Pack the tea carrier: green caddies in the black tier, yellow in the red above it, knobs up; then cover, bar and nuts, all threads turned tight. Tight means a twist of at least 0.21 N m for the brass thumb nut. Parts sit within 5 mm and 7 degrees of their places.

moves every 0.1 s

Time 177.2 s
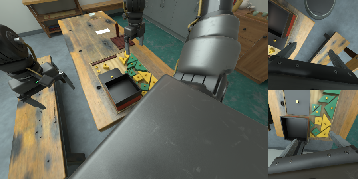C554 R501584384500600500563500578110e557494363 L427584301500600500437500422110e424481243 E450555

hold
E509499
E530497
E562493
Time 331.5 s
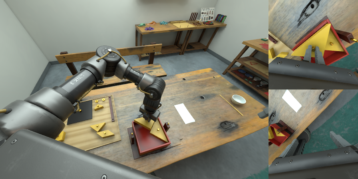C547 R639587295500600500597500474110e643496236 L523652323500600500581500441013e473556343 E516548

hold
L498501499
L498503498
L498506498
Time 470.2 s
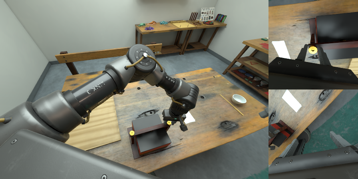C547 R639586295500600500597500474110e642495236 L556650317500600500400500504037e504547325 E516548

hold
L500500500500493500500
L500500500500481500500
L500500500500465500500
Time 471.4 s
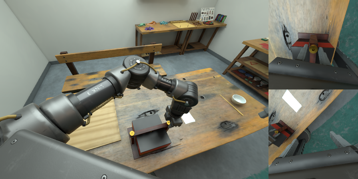C547 R639587295500600500597500474110e642495236 L556651317500600500510500401037e501558328 E516548

L500500499500440500500e500500500
L500499500500439500500e500498500
L500500500500439500500e499501500
L500500500500439500500e499500500
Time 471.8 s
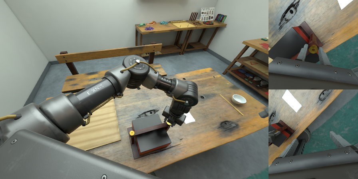C547 R639586295500600500597500474110e642495236 L556650317500600500587500451037e501558328 E516548

L500500500500440500500e499500500
L499500500500440500500e501498500
L499500500500440500500e501498500
L500500500500440500500e499501500
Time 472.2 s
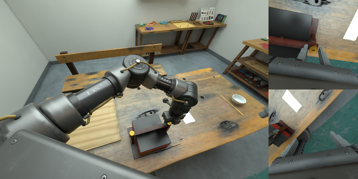C547 R639586295500600500597500474110e642494236 L556650317500600500595500533037e501558328 E516548

L500500500500440500500e500502500
L500499500500439500500e500501500
L499499500500439500500e501500500
L500500499500446500500e500498499
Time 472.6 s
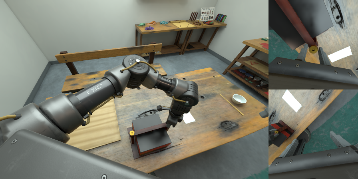C547 R639586295500600500597500474110e642495236 L556650317500600500538500593037e501558328 E516548

L500500500500455500500
L500500500500471500500e499502500
L499500500499486500500
hold
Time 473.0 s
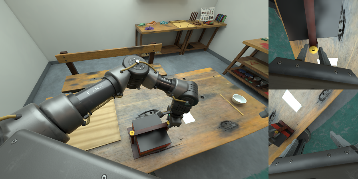C547 R639586295500600500597500474110e642494236 L556650317500600500504500600037e500558328 E516548

hold
hold
L500500500500500500463
hold
hold
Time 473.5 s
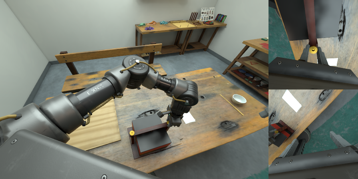C547 R639586295500600500597500474110e642494236 L556650317500600500503500600026e500558328 E516548

hold
hold
hold
L500500500500507500500
L500500500500520500500
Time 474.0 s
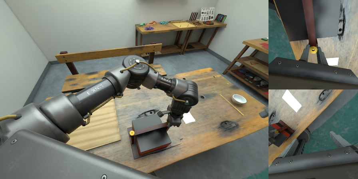C547 R639586295500600500597500474110e642494236 L556650317500600500510500600025e501558328 E516548

L500500500500536500500
L500500500500549500500e505484497
L500500499500557500500
L500500499500560500500
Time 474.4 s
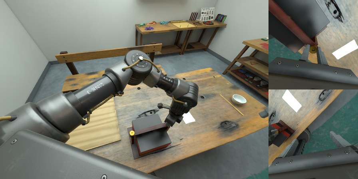C547 R639586295500600500597500474110e642494236 L556650317500600500571500570025e502553327 E516548

L500500499500561500500e504490497
L499500499500561500500e502495499
L499500499500561500500e501498500
L499500499500561500500e501500501
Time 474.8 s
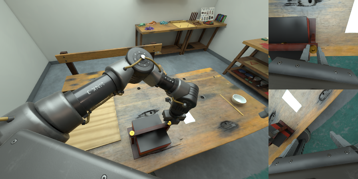C547 R639586295500600500597500474110e642494236 L556650317500600500600500493025e503550326 E516548

L499500499500561500500e500501501
L499500499500561500500e501499500
L499500499500562500500e501500501
L499500499500561500500e500501501
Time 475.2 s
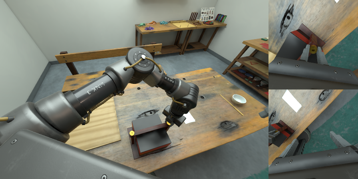C547 R639586295500600500597500474110e642495236 L556650317500600500560500420025e503550326 E516548

L499500499500560500500e500501501
L499500499500561500500e500500500
L499500499500561500500e500500501
L499500500500561500500e500500502
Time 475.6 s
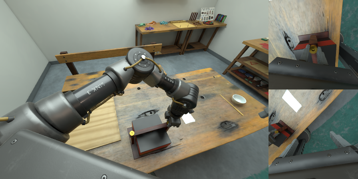C547 R639586295500600500597500474110e642494236 L556650317500600500480500402025e503550326 E516548

L499500500500561500500e500498501
L499500500500561500500e499501501
L499500500500560500500e499502502
L499500500500560500500e500499500
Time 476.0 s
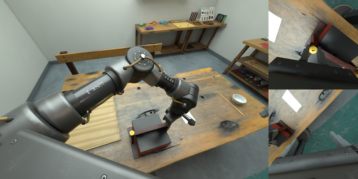C547 R639586295500600500597500474110e642495236 L556650317500600500413500450025e503550326 E516548

L499500500500555500500
L499500500500546500500
L499500500500530501512
L499500500500514501500
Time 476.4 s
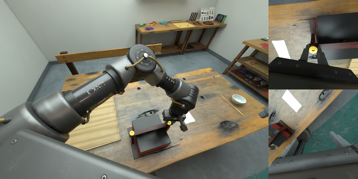C547 R639587295500600500597500474110e642495236 L556651317500600500400500505034e504547325 E516548

hold
L500499500500500500500
L500499500500493500500
L500500500500481500500
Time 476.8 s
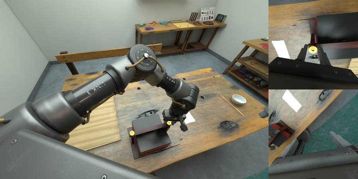C547 R639586295500600500597500474110e642495236 L556650317499600500400499499037e505547325 E516548

L500500500500465499500
L500500500500451500500
L499500500500443500500
L499500500500439500500
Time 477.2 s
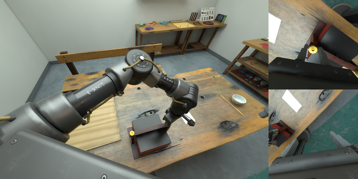C547 R639586295500600500597500474110e642495236 L556650317500600500417500444037e503552326 E516548

L500500500500439500500
L500500500500439500500
L500500500500441500500e499508501
L500500500501440500500e499503500
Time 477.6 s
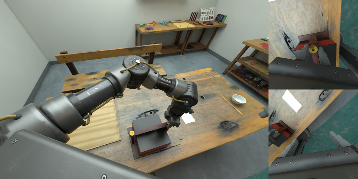C547 R639587295500600500597500474110e642495236 L556651317500600500487500401037e501558328 E516548

L500500499500439500500e501501500
L500500499500440500500e500501500
L500499500500440500500e500500500
L500500500500440500500e499500500
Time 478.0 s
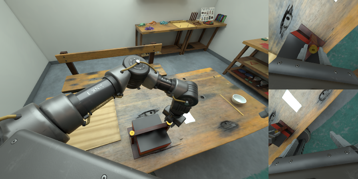C547 R639586295500600500597500474110e642495236 L556650317500600500573500432037e501558328 E516548

L499500500500439500500e501498500
L499500500500439500500e501499500
L500500500500440500500e500501500
L500500500500439500500e500502500
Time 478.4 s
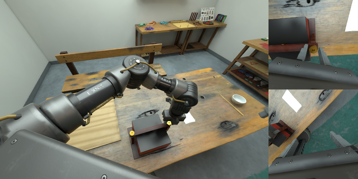C547 R639586295500600500597500474110e642494236 L556650317500600500599500511037e501558328 E516548

L500500500500439500500e499502500
L500500500500440500500e502497499
L499500500500440500500
L499500500500440500500e501500500
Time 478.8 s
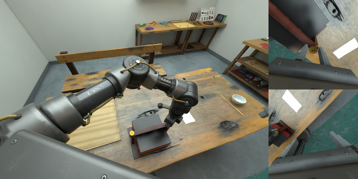C547 R639586295500600500597500474110e642495236 L556650317500600500558500581037e501558328 E516548

L500500500500445500500e502498499
L500499501500455500500e503494499
L500499499500471500500
L499500499500486500500
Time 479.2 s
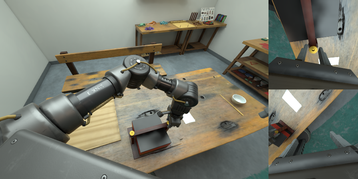C547 R639587295500600500597500474110e642495236 L556650317500600501506499600037e501558328 E516548

hold
L500500500
hold
L500500500500500500463
hold
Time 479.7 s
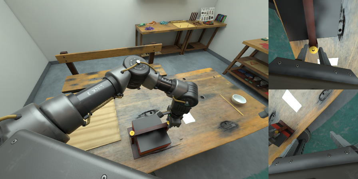C547 R639587295500600500597500474110e642495236 L556651317500600500505500600037e501558328 E516548

hold
hold
L500500500500502500500
L500500500500513500500
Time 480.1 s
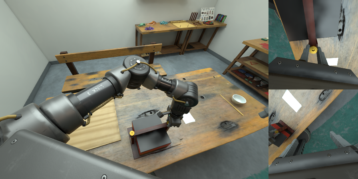C547 R639587295500600500597500474110e642495236 L556651317500600500505500600025e501558327 E516548

L500500500500526500500
L500500499500540500500
L500500499500550500500
L500500499500555500500
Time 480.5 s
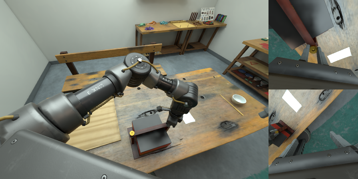C547 R639587295500600500597500474110e642495236 L556651317500600500554500584025e502555327 E516548

L500500499500556500500
L499500499500556500500
L499500499500557500500e501495500
L499500499500557500500e500499501
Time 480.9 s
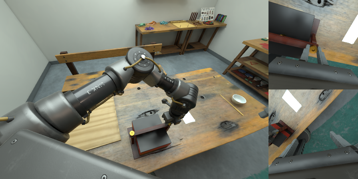C547 R639587295500600500597500474110e642495236 L556651317500600500598500522025e503550326 E516548

L499500499500558500500e500501501
L499500499500558500500e500501500
L499500499500556501500e501503500
L499500499500557501500e501503500
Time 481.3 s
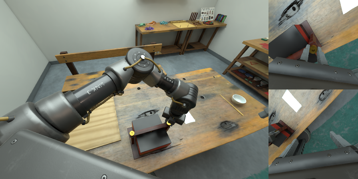C547 R639586295500600500597500474110e642495236 L556650317500600500583500445025e503550326 E516548

L499500499500557500500e500501501
L499500499500557500500e501498500
L499500499500555500500e501500501
L499500499500547500500
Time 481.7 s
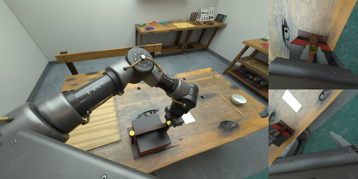C547 R639586295500600500597500474110e642495236 L556650317500600500519500402025e503550326 E516548

L499500499500537500500e500503502
L499500500500529500500
L499500500500525500500
L499500500500522500500e501498500
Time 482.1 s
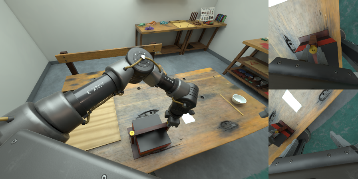C547 R639586295500600500597500474110e642495236 L556650317500600500474500404025e503550326 E516548

L499500500500521500500e498505502
L499500500500519500500
L499500500500517500500
L499500500500515500500
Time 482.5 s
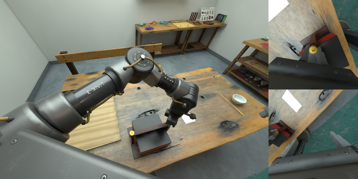C547 R639586295500600500597500474110e642494236 L556650317500600500451500413025e503550326 E516548

L499500500500514500500
L499500500500512500500
L499500500500510500500e499503501
hold
